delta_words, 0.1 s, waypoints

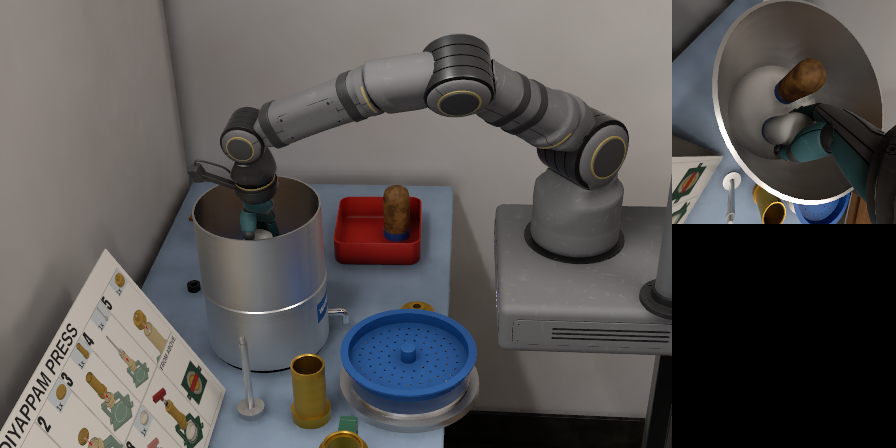R -168 842 1263, -19 87 -45, 33 49 81, 53, tips 10 37 103, 19 103 97, 3 101 104. Base. Camera 1780, -3 53 85, 100 5 0

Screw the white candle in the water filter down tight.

R left 6 away 4 cw 18 close 16t502517492i499497501m500487504 B500501500
